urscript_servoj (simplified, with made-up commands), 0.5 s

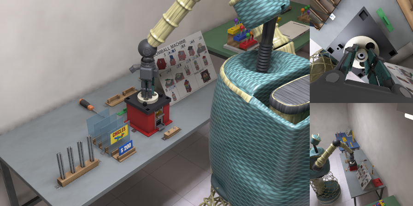R joints 139 -4 32 110 -29 -37 10, 634 76 180, -1 1 -100, 66 -75 -1, 30. Torso joints 596. Base. Camera -712 978 1191, 68 -48 -55, -58 -82 0
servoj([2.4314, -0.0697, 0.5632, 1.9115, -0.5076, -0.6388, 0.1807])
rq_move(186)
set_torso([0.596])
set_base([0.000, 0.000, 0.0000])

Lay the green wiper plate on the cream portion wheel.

servoj([2.4564, -0.0463, 0.5821, 1.8986, -0.4988, -0.6891, 0.1525])
rq_move(73)
set_base([0.000, 0.000, -0.0001])
